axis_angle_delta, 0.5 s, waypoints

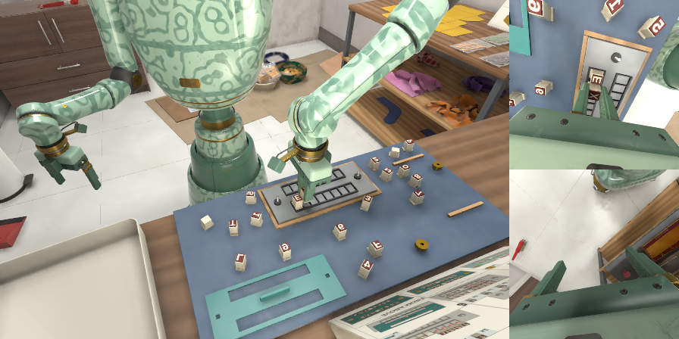R 366 -303 2, 0 0 -100, 0 100 0, 110. L 353 336 67, -1 0 -100, -84 -54 1, 19. Base. Camera 829 348 585, -70 -19 -69, -22 97 -5

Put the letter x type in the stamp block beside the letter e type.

right position: 0.0 0.0 0.0
left position: 0.0 0.0 -1.9; rotation: -0.45 -0.88 -0.16 0.1; gripper: 1.2
base: 0.0 0.0 0.0
